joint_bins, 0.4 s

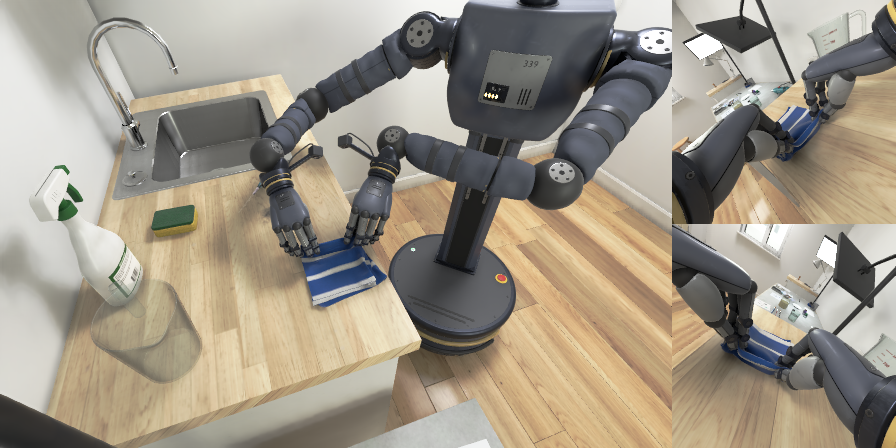R joints 36 54 -31 88 100 -54 -36, 589 -273 939, 13 36 -92, 69 64 34, 0, tips 15 40 125, 22 52 126, 6 52 126, -12 46 121, -28 49 110. L joints 66 -14 -87 80 7 -95 104, 531 -208 946, 38 -16 -91, -91 -23 -34, 0, tips 15 -44 125, 22 -55 127, 1 -50 126, -12 -47 121, -28 -49 109. Torso joints 698. Camera 972 12 1482, -61 -36 -71, -46 89 -5

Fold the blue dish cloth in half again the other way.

128 128 128 128 128 128 128 0 128 128 128 128 128 128 128 128 128 128 128 128 128 128 128 129 133 128 139 130 135 121 0 128 131 130 128 126 128 127 127 128 128 128 128 128 128 128 128
